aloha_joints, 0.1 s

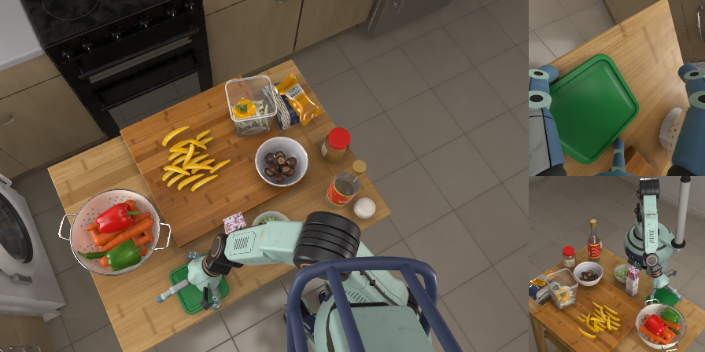R joints -41 25 123 80 21 -64, 282 405 32, -2 55 -84, 87 42 26, 142, tips 0 -91 140, 81 47 139, -78 50 139. Torso joints 287. Camera 112 319 1294, 27 -20 -94, -48 -88 4
[-0.722, 0.442, 2.154, 1.388, 0.367, -1.121, 1.00, 0.000, -0.091, 0.140, 0.081, 0.047, 0.139, -0.078, 0.050, 0.139, 0.287]

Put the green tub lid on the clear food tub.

[-0.718, 0.459, 2.161, 1.489, 0.370, -1.244, 1.00, 0.000, -0.100, 0.136, 0.084, 0.049, 0.138, -0.086, 0.049, 0.136, 0.286]
